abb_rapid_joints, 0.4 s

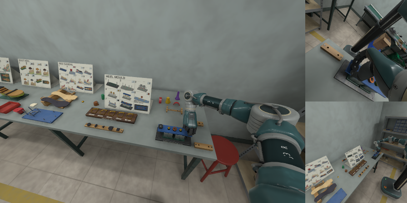R joints 84 45 -104 74 -67 101 38, 484 -267 104, 0 -2 -100, -98 18 0, 23, tips 15 27 124, 24 65 125, 6 64 125, -10 42 56, -22 42 51. Torso joints 737. Base. Camera 139 -9 667, 75 -5 -66, -7 -100 0
MoveAbsJ [83.6,45.4,-103.8,73.6,-67.3,100.9,37.8], vmax, fine, tool0;
g_MoveTo 23.1;
Set_thumb [15.3,26.8,124.2];
Set_index [24.2,65.3,125.4];
Set_middle [6.2,64.4,125.1];
Set_ring [-10.0,41.9,56.2];
Set_little [-21.9,42.0,51.1];
Set_torso [737.3];
Set_base [0.0,0.0,0.0];

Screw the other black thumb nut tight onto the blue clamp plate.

MoveAbsJ [79.7,58.1,-98.2,79.0,-55.3,79.7,74.9], vmax, fine, tool0;
g_MoveTo 8.1;
Set_thumb [18.8,44.1,119.8];
Set_index [22.9,58.1,123.1];
Set_middle [6.0,57.3,122.1];
Set_ring [-10.5,41.4,56.8];
Set_little [-21.2,41.3,51.5];
Set_base [0.1,0.0,0.0];
